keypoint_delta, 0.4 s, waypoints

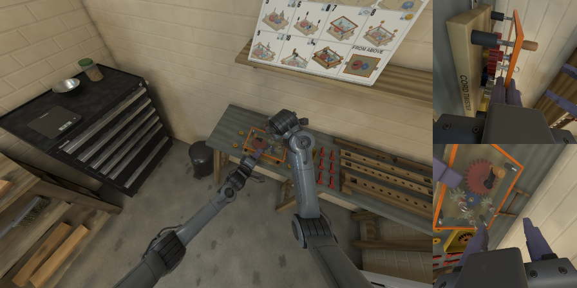R 267 520 430, 25 81 53, -31 -45 84, 59. L 224 643 385, 65 0 76, 0 -100 -1, 6. Base. Head 0 56. Camera 707, 0 83 56, 100 0 0

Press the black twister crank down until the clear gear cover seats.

R500499501 L499505501502504498502492498 B500500500
